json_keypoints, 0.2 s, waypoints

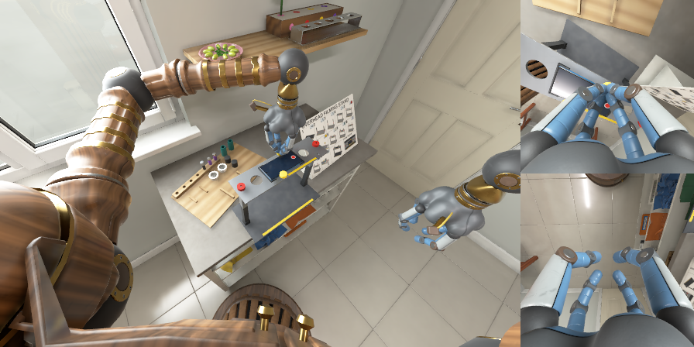R 425 -410 249, 0 0 -100, 100 2 0, 38, tips 0 -29 179, 28 0 179, 0 29 178, -28 0 179. L 617 46 317, 1 2 -100, 83 56 2, 6, tips 0 12 181, 9 -1 181, 0 -14 181, -8 -1 180. Base. Camera 109 13 812, 60 13 -79, 21 -98 0
{"right": {"points": [425.2, -409.6, 369.1, 396.5, -410.3, 249.0, 454.4, -409.1, 249.1], "thumb": [0.0, -28.7, 179.0], "index": [28.2, 0.2, 178.5], "middle": [0.0, 28.8, 178.4], "ring": [-28.1, 0.1, 178.9]}, "left": {"points": [616.1, 43.0, 436.7, 628.0, 53.0, 317.0, 606.2, 38.1, 316.5], "thumb": [0.0, 11.8, 180.8], "index": [8.7, -1.1, 180.5], "middle": [-0.1, -14.2, 181.2], "ring": [-8.5, -1.0, 180.2]}, "base": [0.0, 0.0, 0.000]}

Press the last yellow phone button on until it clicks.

{"right": {"points": [425.5, -409.7, 368.9, 396.7, -410.3, 248.8, 454.8, -409.2, 248.9], "thumb": [0.0, -29.0, 179.1], "index": [28.8, 0.2, 178.1], "middle": [0.0, 28.3, 177.8], "ring": [-27.6, 0.1, 178.4]}, "left": {"points": [616.1, 42.6, 429.1, 625.1, 50.8, 309.3, 608.6, 39.6, 309.0], "thumb": [0.0, 4.1, 177.2], "index": [1.1, -0.3, 176.6], "middle": [0.9, -5.2, 176.2], "ring": [-1.6, -1.2, 176.3]}}
